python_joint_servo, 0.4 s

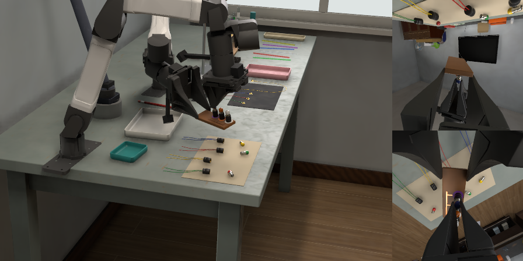R joints 17 19 77 75 84 30, 392 -159 147, 13 16 -98, 21 96 18, 10. L joints 69 24 113 -30 132 -2, 353 -140 110, 88 -42 -22, 46 86 23, 41. Camera 864 -1654 714, -30 87 -38, 94 34 3
right.servo_j([0.289, 0.332, 1.336, 1.307, 1.458, 0.518])
right.gripper.move(0.010)
left.servo_j([1.204, 0.415, 1.968, -0.516, 2.312, -0.034])
left.gripper.move(0.041)

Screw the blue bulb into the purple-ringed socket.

right.servo_j([0.233, 0.233, 1.489, 1.259, 1.453, 1.227])
right.gripper.move(0.009)
left.gripper.move(0.031)
